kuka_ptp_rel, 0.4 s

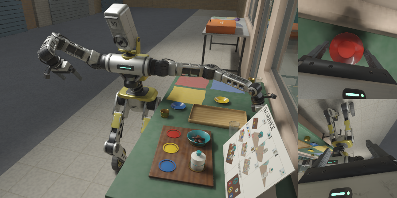R joints -46 142 52 82 153 -112 40, 369 -217 265, -57 17 -81, -10 -98 -14, 110. L joints 101 111 -106 48 -101 61 29, 79 859 19, 2 42 -91, 100 -4 0, 110. Torso joints 290. Base. Camera 1401 568 755, -85 -27 -45, -31 95 0

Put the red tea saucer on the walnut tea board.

L: PTP_REL {A1 -0.14, A2 0.09, A3 0.05, A4 0.27, A5 -0.13, A6 0.02, A7 0.49}
L: GRIP(105.8)
